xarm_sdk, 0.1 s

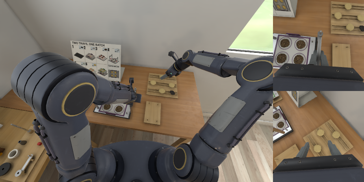R 590 -211 174, 32 38 -87, 76 -65 0, 65. L 425 12 127, 46 -10 -88, -21 -98 0, 11. Base. Camera 47 -2 718, 60 -1 -80, -1 -100 0
right.set_servo_cartesian([589.8, -211.5, 174.2, -179.9, -29.7, 49.4])
right.set_gripper_position(498)
left.set_servo_cartesian([424.7, 12.4, 127.2, 180.0, -28.4, -12.0])
left.set_gripper_position(88)
base.move(0.0, 0.0, 0.0)

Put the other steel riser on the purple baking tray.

right.set_servo_cartesian([589.8, -211.1, 174.2, -179.8, -29.7, 49.4])
left.set_servo_cartesian([433.2, 42.8, 116.6, 180.0, -28.4, -11.9])
left.set_gripper_position(3)
base.move(0.1, -0.1, 0.0)
